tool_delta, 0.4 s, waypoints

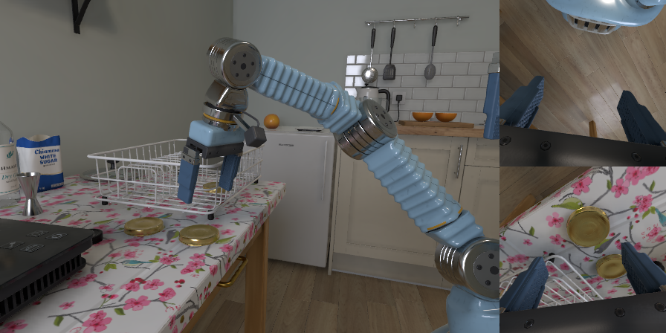R -74 148 552, -21 96 17, -60 1 -80, 94. L 311 19 319, 0 100 0, 46 0 -89, 94. Camera 242, 0 19 98, 100 -2 0

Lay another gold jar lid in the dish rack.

R505511529499501501500 L500500500500500500500
